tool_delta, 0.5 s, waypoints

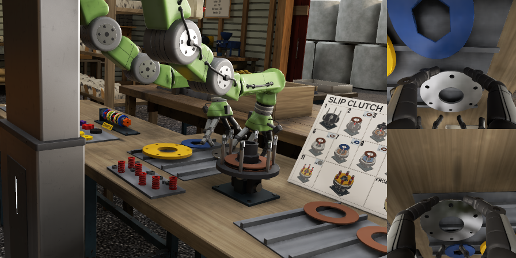R 221 387 1392, -12 98 15, -79 0 -62, 45, tips 19 -31 146, 18 30 147, -18 92 136, -18 -92 135. L 124 387 1519, 12 98 -15, 79 0 61, 45, tips 18 31 147, 18 -30 147, -18 -102 130, -18 102 130. Base. Camera 1250, 1 22 98, 100 -6 0

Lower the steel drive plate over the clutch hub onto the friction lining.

R492499522501500501501t500501500i500501500m500508495r500492495 L491501522500500500501t500500500i500500500m500497497r500503497 B500500500
